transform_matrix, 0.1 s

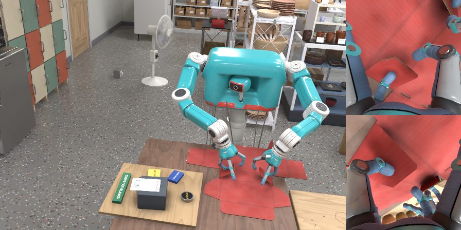R 565 -27 42, 1 45 -89, 3 89 45, 42, tips 0 -28 111, 96 0 108, 0 28 111, -91 0 113. L 574 87 39, -1 -45 -89, -2 -89 45, 42, tips 0 27 112, 95 0 110, 0 -28 111, -96 0 108. Base. Camera 1880 -166 940, -89 -11 -45, -14 99 4
right matrix: -1.000 0.029 0.010 0.565 0.030 0.891 0.454 -0.027 0.004 0.454 -0.891 0.042; gripper: 0.042; thumb: 0.000 -0.028 0.111; index: 0.096 0.000 0.108; middle: 0.000 0.028 0.111; ring: -0.091 0.000 0.113
left matrix: 1.000 -0.020 -0.014 0.574 -0.024 -0.892 -0.451 0.087 -0.003 0.451 -0.892 0.039; gripper: 0.042; thumb: 0.000 0.027 0.112; index: 0.095 0.000 0.110; middle: 0.000 -0.028 0.111; ring: -0.096 0.000 0.108
base: 0.000 0.000 0.000

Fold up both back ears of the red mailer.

right matrix: -1.000 0.028 0.010 0.565 0.030 0.870 0.492 -0.019 0.005 0.492 -0.870 0.030; thumb: 0.000 -0.027 0.111; middle: 0.000 0.027 0.111; ring: -0.095 0.000 0.109
left matrix: 1.000 -0.019 -0.016 0.573 -0.024 -0.872 -0.490 0.080 -0.005 0.490 -0.872 0.028; gripper: 0.040; thumb: 0.000 0.027 0.111; index: 0.096 0.000 0.109; middle: 0.000 -0.027 0.111
